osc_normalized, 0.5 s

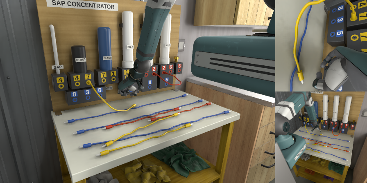R 693 43 65, 32 -45 -83, 70 71 -11, 8, tips 17 31 106, 18 64 108, 7 44 74. Camera -136 478 404, 82 -48 -32, -51 -86 1

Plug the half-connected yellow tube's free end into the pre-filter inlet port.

[-0.039, -0.159, -0.094, 0.165, -0.072, -0.236, 0.82, 0.000, 0.000, 0.000, 0.000, 0.000, 0.000, 0.000, 0.000, 0.000]
